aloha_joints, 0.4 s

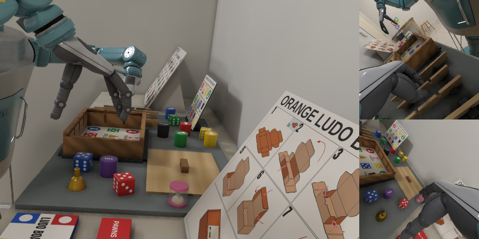R joints 104 84 -50 128 96 -85 26, 455 -322 184, 0 0 -100, 94 34 0, 96, tips 15 -12 123, 21 106 124, 4 106 125. L joints 98 65 -76 111 115 -70 -48, 481 223 39, -1 0 -100, -1 100 0, 13, tips 15 -33 125, 21 -61 126, 4 -61 125. Torso joints 129. Base. Camera 557 -915 347, 10 96 -26, 99 -8 10
[1.711, 1.140, -1.322, 1.935, 2.007, -1.228, -0.836, 0.13, 0.015, -0.033, 0.125, 0.021, -0.061, 0.126, 0.004, -0.061, 0.125, 1.815, 1.459, -0.870, 2.229, 1.674, -1.488, 0.462, 1.00, 0.015, -0.012, 0.123, 0.021, 0.106, 0.124, 0.004, 0.106, 0.125, 0.129, 0.000, 0.000, 0.000]

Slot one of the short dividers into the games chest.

[1.711, 1.140, -1.322, 1.936, 2.006, -1.227, -0.836, 0.01, 0.015, -0.039, 0.125, 0.021, -0.055, 0.126, 0.004, -0.056, 0.125, 1.815, 1.460, -0.870, 2.229, 1.675, -1.488, 0.462, 1.00, 0.015, -0.012, 0.123, 0.021, 0.106, 0.124, 0.004, 0.106, 0.125, 0.129, 0.000, 0.000, 0.000]
